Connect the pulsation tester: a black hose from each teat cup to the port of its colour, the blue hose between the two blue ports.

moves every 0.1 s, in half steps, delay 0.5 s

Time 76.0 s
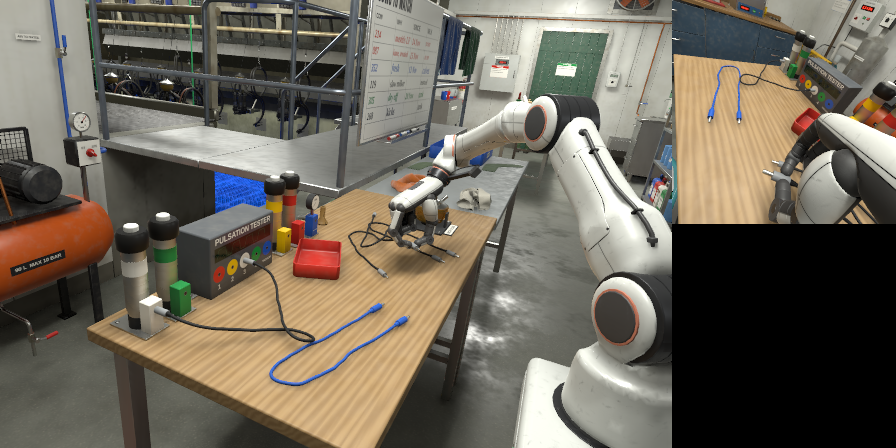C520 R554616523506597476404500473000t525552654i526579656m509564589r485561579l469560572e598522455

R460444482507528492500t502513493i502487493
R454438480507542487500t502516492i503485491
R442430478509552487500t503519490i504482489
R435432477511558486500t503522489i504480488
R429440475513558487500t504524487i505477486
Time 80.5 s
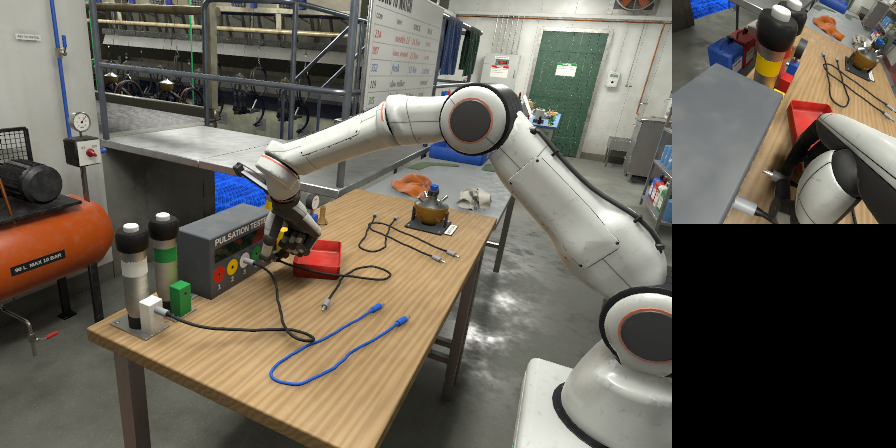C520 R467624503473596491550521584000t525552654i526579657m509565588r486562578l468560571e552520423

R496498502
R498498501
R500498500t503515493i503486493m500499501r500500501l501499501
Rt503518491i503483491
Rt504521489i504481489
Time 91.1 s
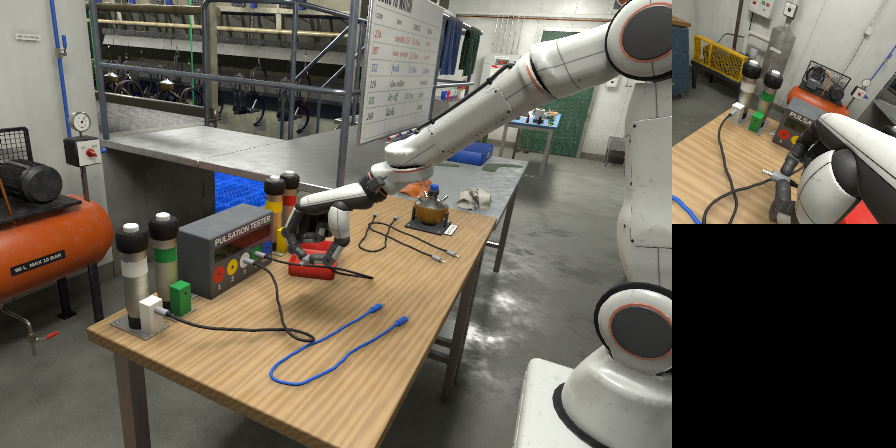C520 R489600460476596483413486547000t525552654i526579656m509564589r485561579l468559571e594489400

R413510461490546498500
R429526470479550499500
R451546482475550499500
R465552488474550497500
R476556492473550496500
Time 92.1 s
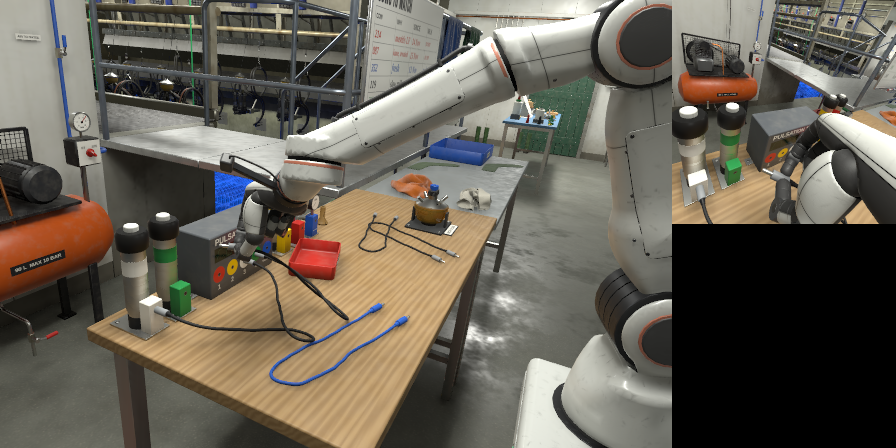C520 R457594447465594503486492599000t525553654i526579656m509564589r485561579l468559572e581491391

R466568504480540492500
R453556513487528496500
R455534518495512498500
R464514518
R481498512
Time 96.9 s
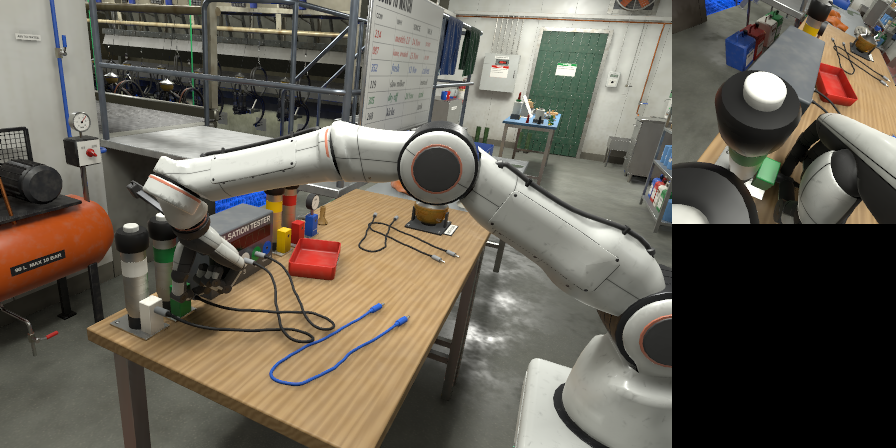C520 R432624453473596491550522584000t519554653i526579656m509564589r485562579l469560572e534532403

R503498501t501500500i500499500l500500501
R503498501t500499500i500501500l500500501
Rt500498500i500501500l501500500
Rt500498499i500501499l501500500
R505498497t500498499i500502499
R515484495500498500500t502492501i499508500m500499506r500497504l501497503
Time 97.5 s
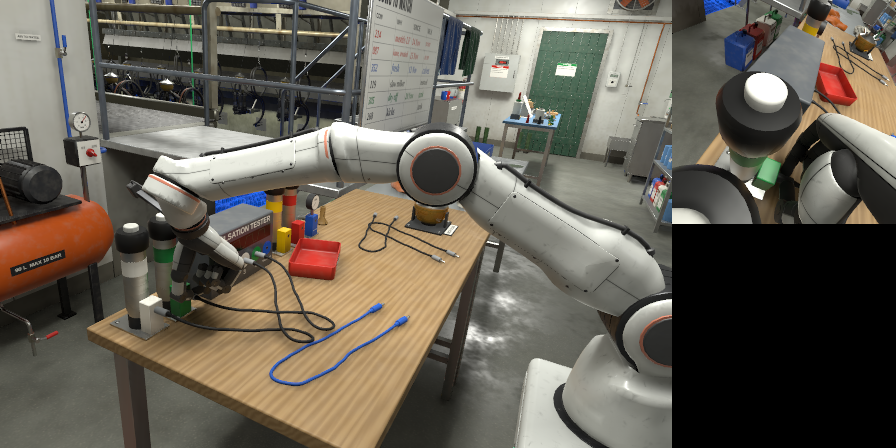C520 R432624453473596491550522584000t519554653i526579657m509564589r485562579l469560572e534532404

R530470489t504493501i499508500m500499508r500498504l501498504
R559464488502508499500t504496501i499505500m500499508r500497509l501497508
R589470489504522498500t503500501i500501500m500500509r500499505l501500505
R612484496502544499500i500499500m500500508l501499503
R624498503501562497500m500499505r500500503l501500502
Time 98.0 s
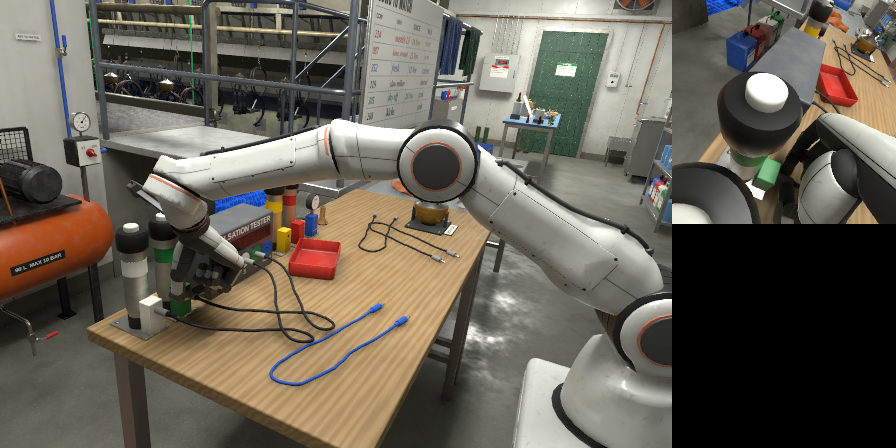C520 R432624453474596491549522584001t519550653i526582656m509564589r485562579l468560572e534531403

R626506506501570497500t501500500m499500503l501500502
R622504506499572498500r500500503l501500502
R619502505496572497500r500500503l500500503
R617500506494572496500m500500501
R613500506495570494500r500499502l501500502
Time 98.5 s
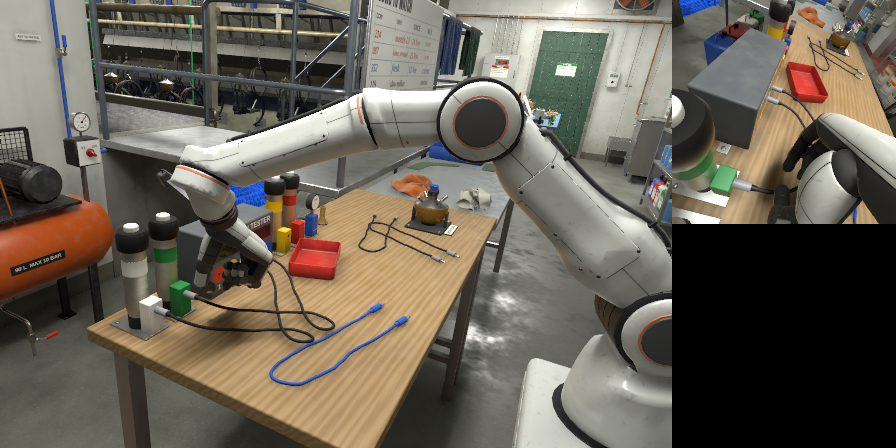C520 R450617451472596497563521575010t523545655i525590657m509562602r486558588l469556580e546515400

R614500508496570491500
R618502508496572488500r500499501
R616506509496570484500
R621514509496570479500
R617520511497566477500
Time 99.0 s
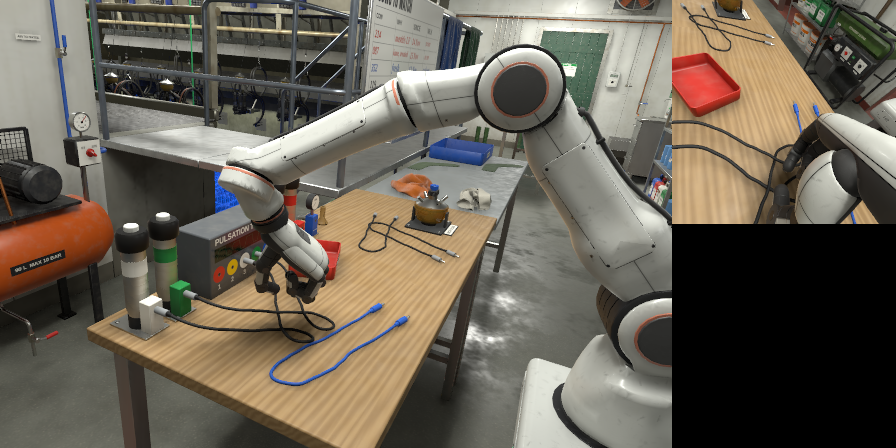C520 R482618453475596514595522521009t524545655i525589657m509562605r486558592l469556584e556506402

R608528511498554479500
R593534512497540481500
R562536512496524488500
R530532510
R512520505
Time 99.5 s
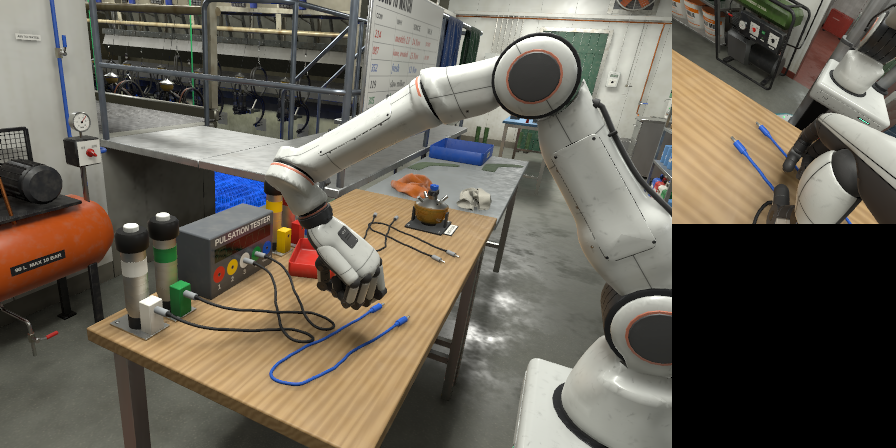C520 R511619455494597522592514464009t524545655i525589657m509561605r486557594l470556585e563503409

hold
hold
hold
R511500504
R519504506
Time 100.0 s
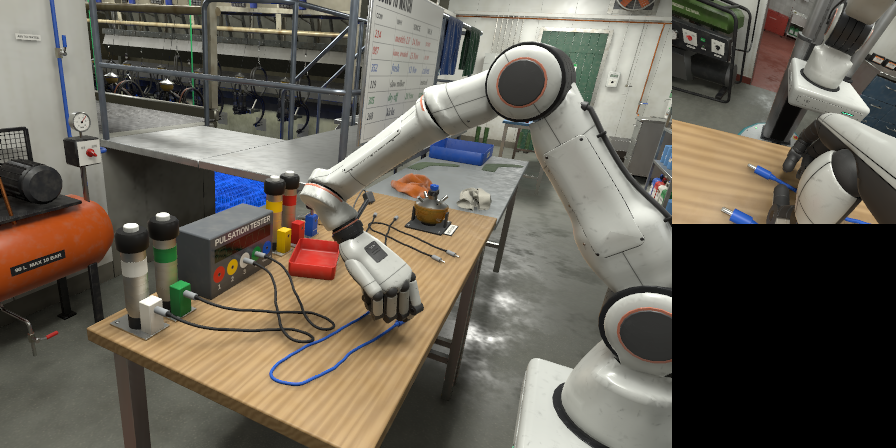C520 R535628458516597518574500433009t524545655i525589657m509561605r486557594l470556585e565505417

R523510511502502499500
R523514511
R518520509
R513524503
R507522501
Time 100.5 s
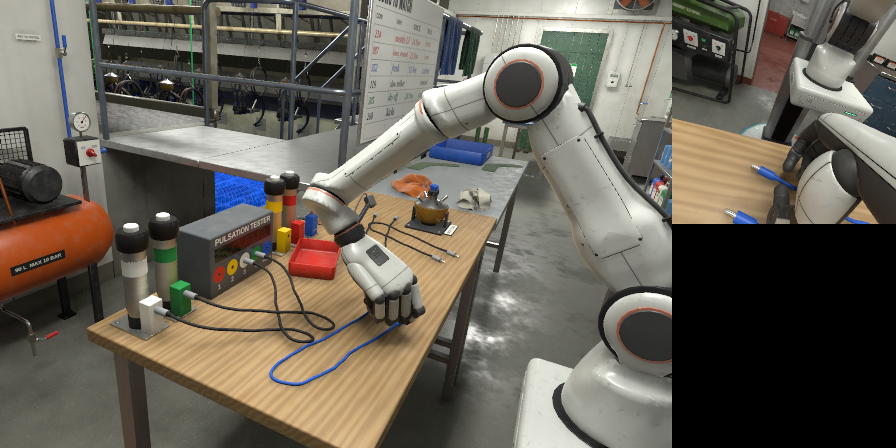C520 R536629459516597518574500433009t524545655i525589657m509561605r486557594l470556585e564506417

R504516500
R503508501
hold
Rt500502500i500498500
Rt500504500i500496500
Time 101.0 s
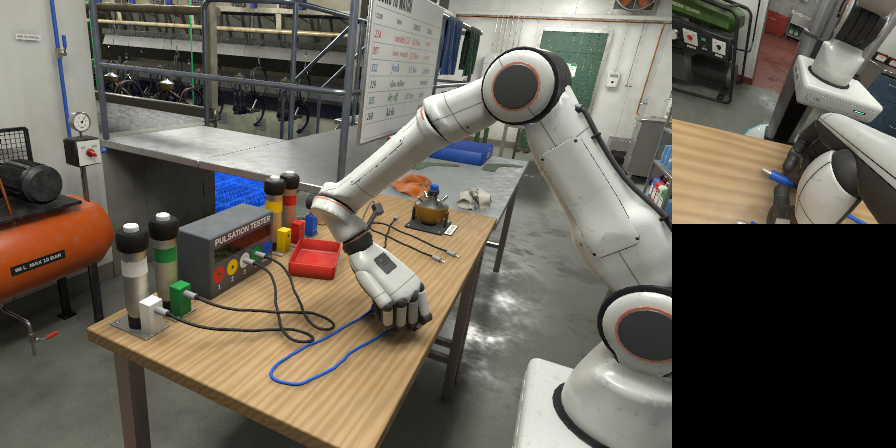C520 R541635461517597518573500432009t524545655i525589657m509561605r486557594l470556585e565507419

hold
Rt500503501i500496501
Ri501496501
Rt500502501i501496501
Rt500503500i501495500
Ri500495500
Rt500503498i500496498
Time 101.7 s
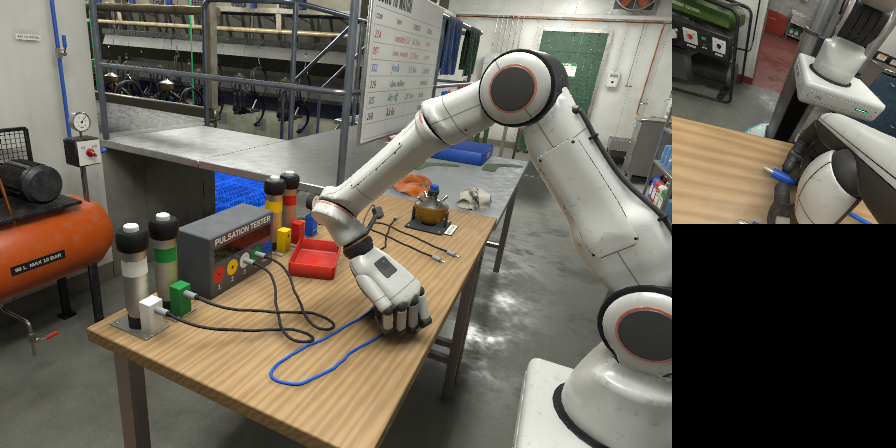C520 R541636461516597518573500432005t525548654i525586656m509561605r486557594l470556585e564507420

Rt501514493i502487492m500500496r500500497l500500497
Rt503524487i505478486r500500496
Rt504526485i506475484m500500495r500500496l501500496
R502498499t504527486m500500495r500500496l501501496
R502490499i505475485r500500496
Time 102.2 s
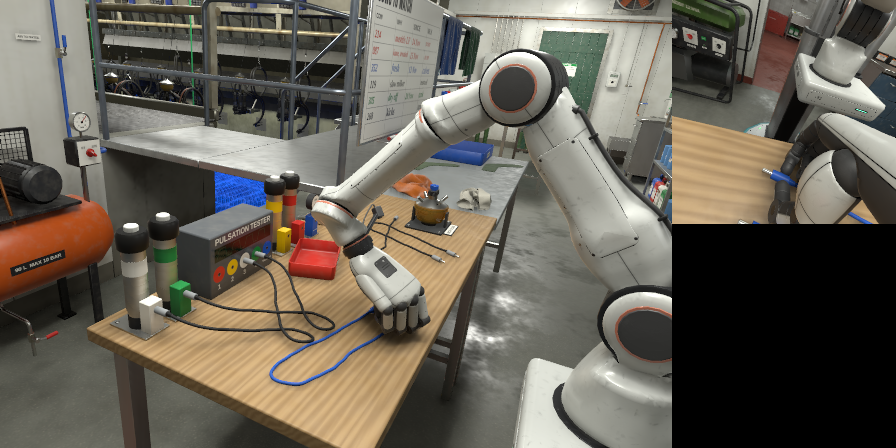C520 R541636461516597518573500432000t525550654i526581657m509562605r486557594l470556585e564507420

R502478499t503523488i504479487m500500496r500501496l501501497
R502470499t503519491i504482490m500500496r500501496l500501497
R502466499t502515493i502485492m500500496r500501496l500501497
R502462499t502511495i502489495m500500496r500501496l500501497
R502460499i502489494m500500496r500501496l500501497
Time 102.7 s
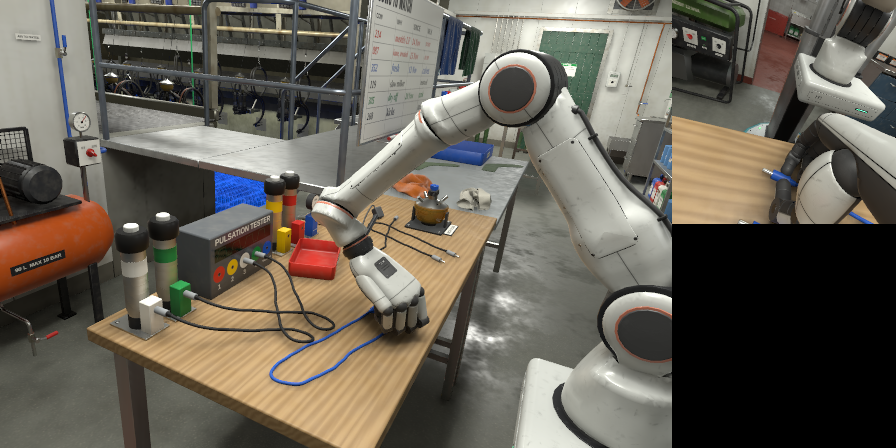C520 R541636461516597518573500432000t525552653i526579655m509562599r486557589l470556580e564507420

R502468499
R502480499m500501497r499502498l500501498
R502492499t502515493i503486492m500502498
Rt502512494i502488493r499502499
Ri502488494r500502499
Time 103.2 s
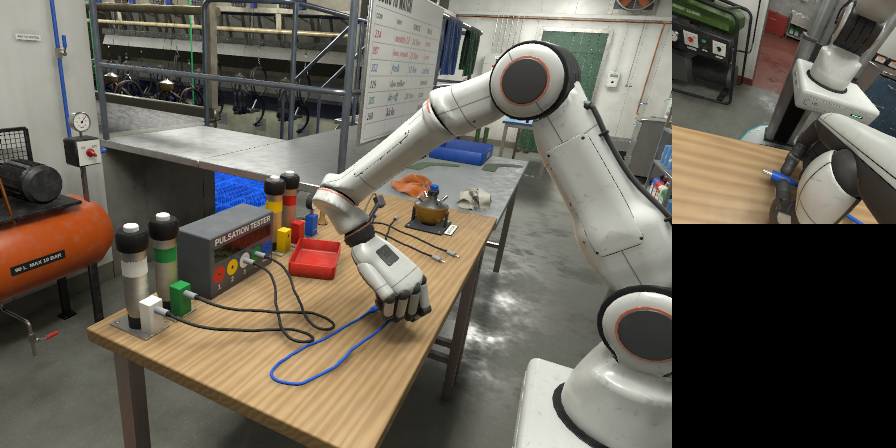C520 R541628461516597518574501432000t524552654i526579656m509562593r486558583l469558575e567504417

hold
hold
hold
hold
hold
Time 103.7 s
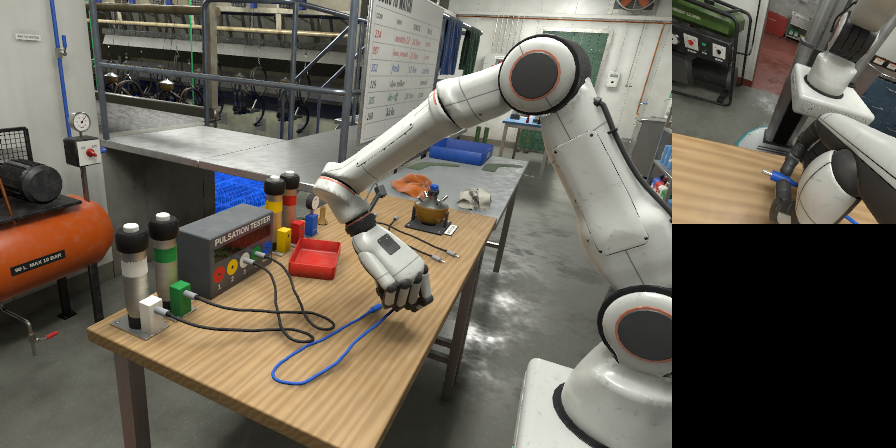C520 R541624461516597518574500432000t524552654i526579656m509564588r486560580l469560572e569503416

hold
R493490508499498503500
R480478519500492504500
R469466527502478508500
R461462533504464512500
R454462538504454513500
R450464543504446513500
R448472544504444512500t503513494i503487493
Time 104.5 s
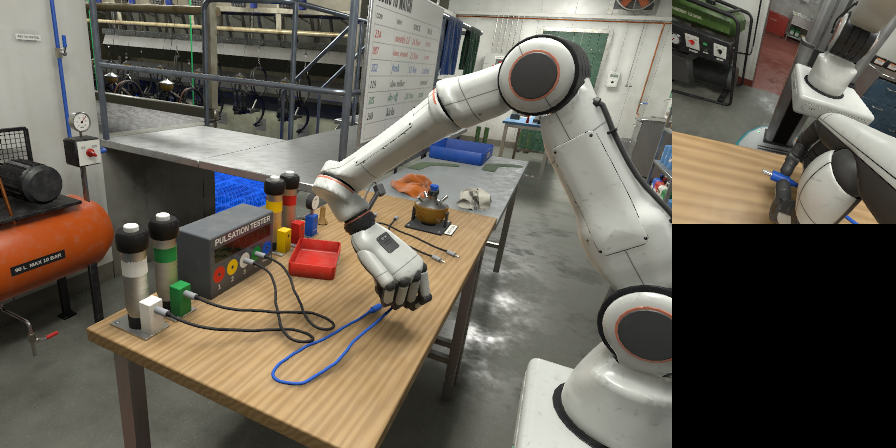C520 R540622462515597518574501433000t524552654i526580656m509564588r486561579l469560572e569503416

R447476546504444509500t503516492i503484491
R445484547505442506500t503519490i504482489
R444490548504442504500t503522488i504479487
R445494550504442503500t504524486i505477485
R441496552504440503500t505527484i506475483
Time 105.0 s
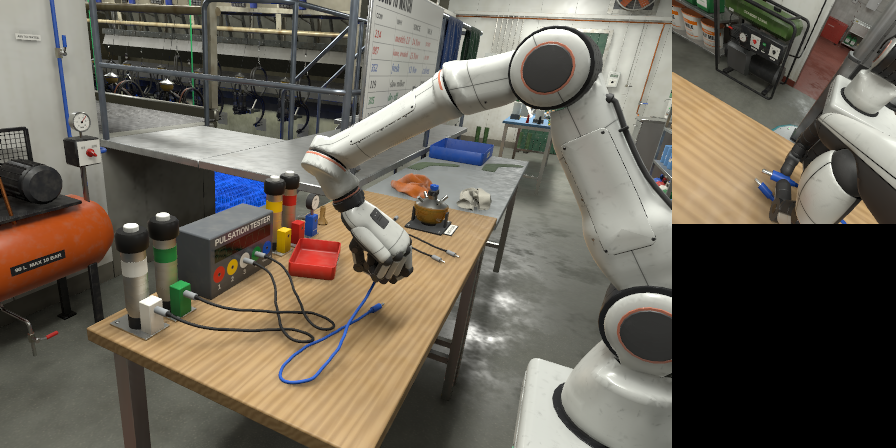C520 R526613473496597522594511467000t524552654i526580656m509564588r486561579l469560572e570500412

R441502552501442502500
R440506555501442502500t505528484i506474483
R440514555499442503500i506474483
R437524558497442504500
R436538559495442503500
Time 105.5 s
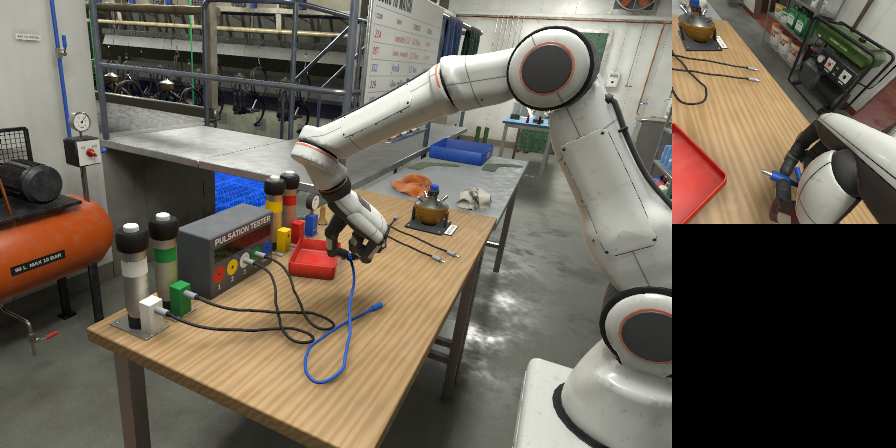C520 R510611486481597517597515520000t524553654i527579656m509564588r486561579l469560572e569500411

R435544557495446503500
R433540554496458506500
R436530546499472507500
R449518532501486506500
R465508520
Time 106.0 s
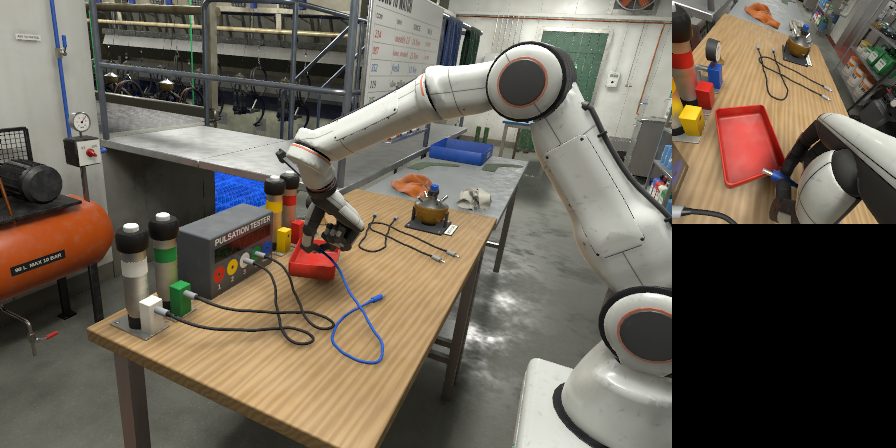C520 R494614499475597504575517563000t524553654i526579656m509564588r486561579l469560572e565505416

R482502509
R495500503t505527485i506475484
Rt504524487i505477486
Rt504520490i504481489m500501498r499501498l500501498
R500498500t503516493i503485492
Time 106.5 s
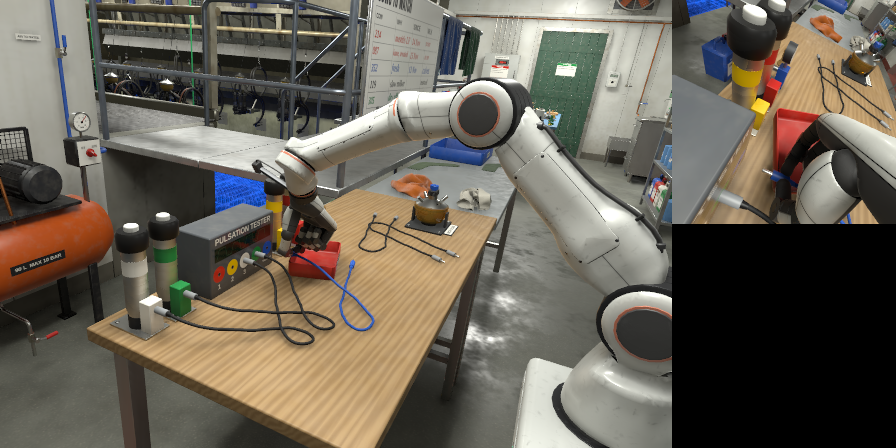C520 R476624511474596490549522584000t524553654i526579656m509564588r486561579l469560572e557517426

R492498502t503513494i503487494l500500499
R485500505m500500501r500500501
R479500508
R481500507
R485498505t502515493i501485492m500499501l501500501
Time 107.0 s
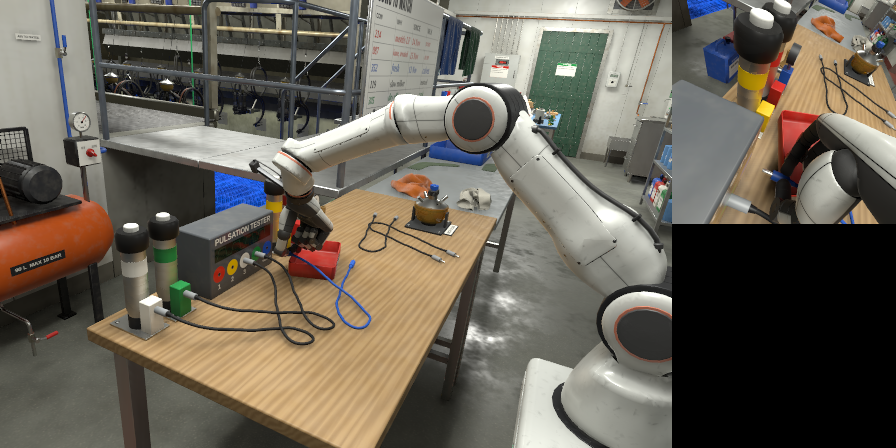C520 R474624512473596491550522584000t524553654i526579656m509564587r486562578l468560571e555519427

R491498504501500502500
R495498503t502514493i501487492
R496498502
R498498501
R498498501
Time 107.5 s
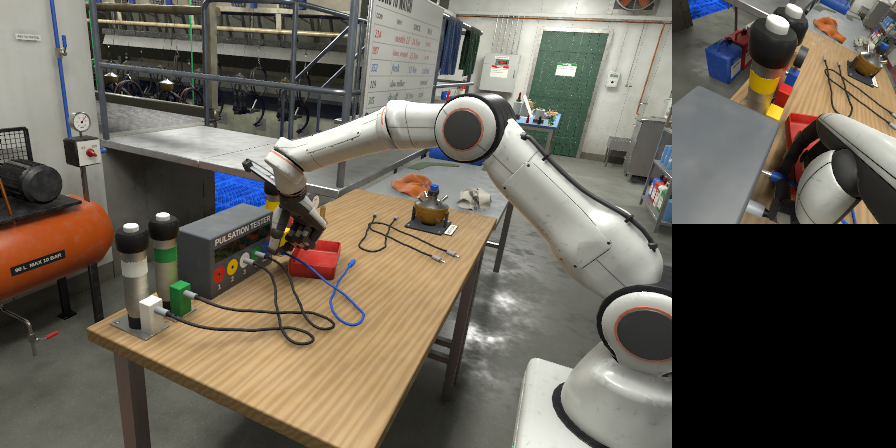C520 R470624514473596491550522584000t525552654i528579657m509565588r486562579l468560571e553523429

hold
hold
hold
R495498503
R488498504
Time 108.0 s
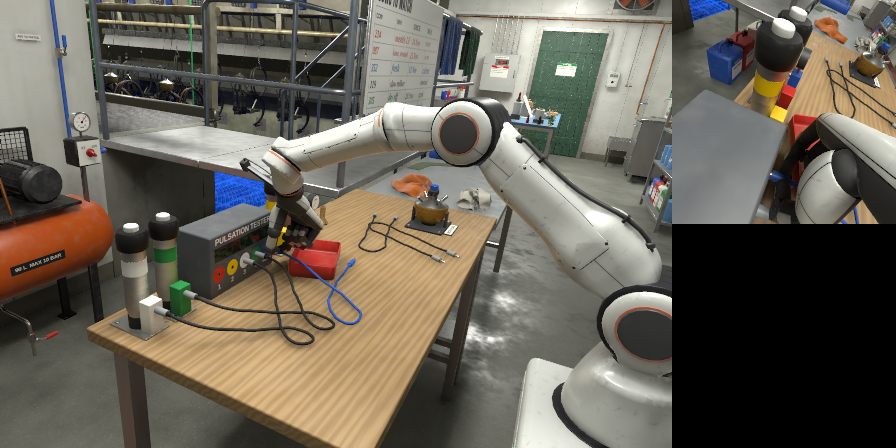C520 R468624515473596491550522584000t525552654i527579657m509564588r486562579l468560571e552525429

R486496503t504517492i503484491
R482494504t505519490i503481489
R484496504t505522489i502479487
R481496503t506524486i499476484
R481498503t509527485i504474483
R481498503t508528484i506473482
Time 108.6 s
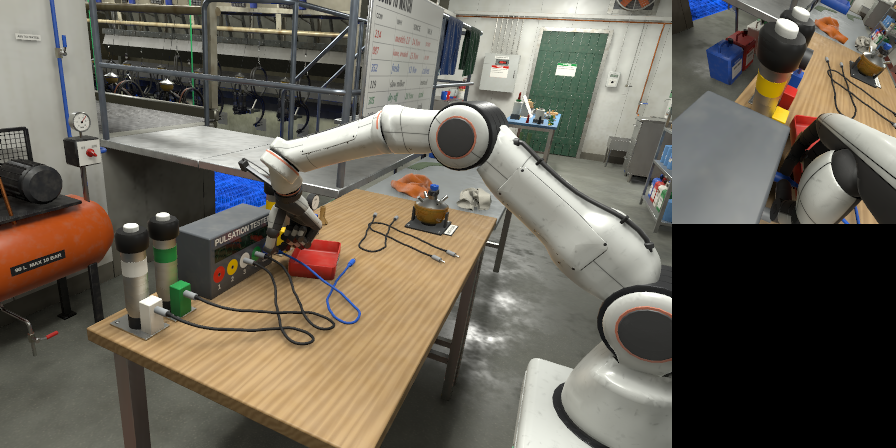C520 R467624516473596491550522584000t524553654i527579657m509564588r486562579l468560571e551526430

R479496502
R477498503
R480498501
R482498500
hold
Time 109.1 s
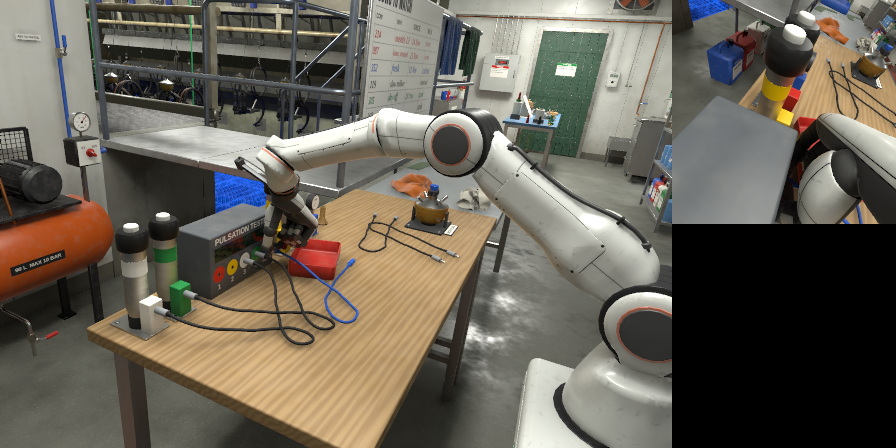C520 R465624517473596491550522584000t520554654i526579657m509564588r486562579l468560571e549529431

hold
hold
R493498499t505514493i503485492
R502498499t501500500i500499500
R502498499t500499500i500501500
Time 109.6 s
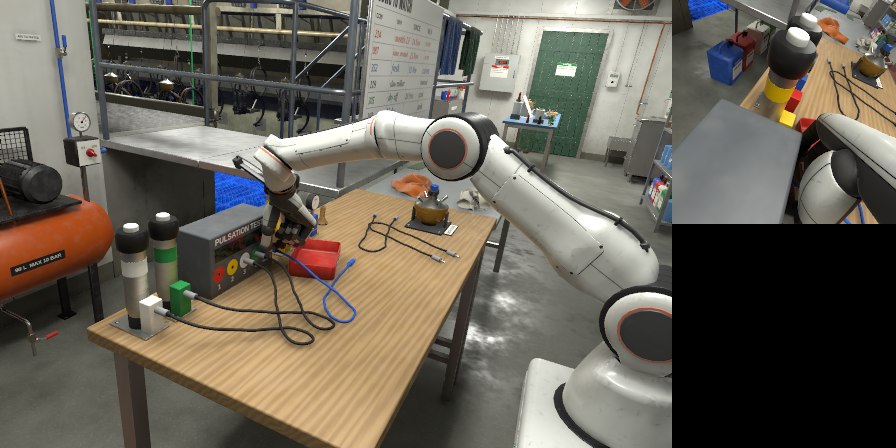C520 R463624517472596492551522583000t519554653i526580657m509564588r486562579l468560571e548531431

R501500497t500498500i500501500
Rt500498500i500502500
R503498496t500497500i500502500
R512486492499498498500t502492501i499508499m500499506r500498505l501498505
R528470488499496498500t504493501i499508499m500499508r500499506l501498504
R553452489504492498500t504496500i499505499m500499508r500498505l501498506
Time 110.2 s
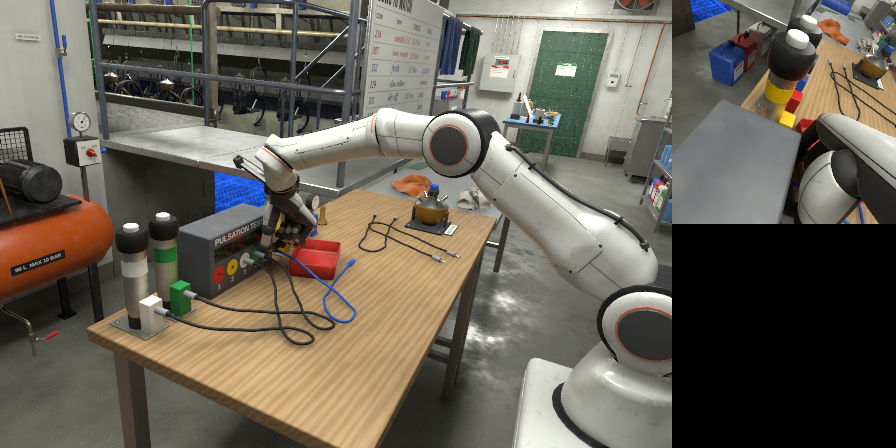C520 R463623517472596492550522584000t519552654i526581657m509564588r486562579l468560571e549530431

R578446495510488497500t503499500m500500509r500496506l502496505
R598450505514482497500i500499500m500500508r500497506l501497505
R610460514519474497500m500500503r500500503l501498504
R620480530520472499500m500500503r500500503
R621500540516472501500i500499500r500500503l501500502
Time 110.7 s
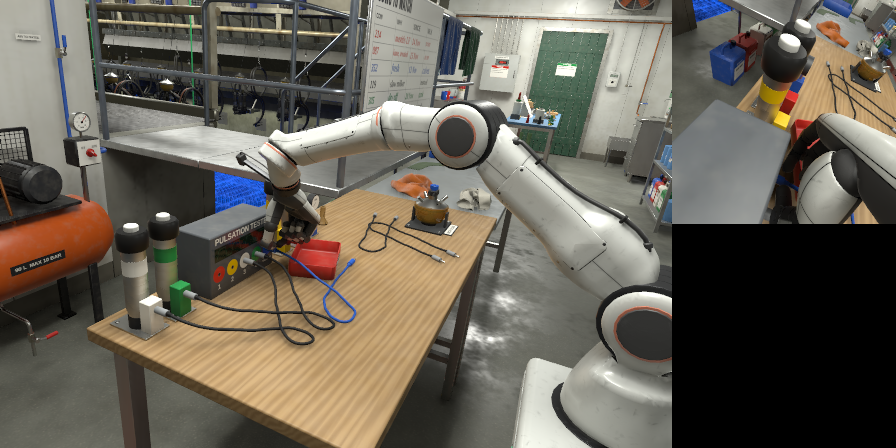C520 R467620516473596491548521585010t522545655i525590656m509563595r486560584l469558576e551526430

R618526553514474502500l501501502
R606542561512478505500m500500502r500500503
R595552560508482507500l500501502
R580546552508488507500
R555542535504492504500
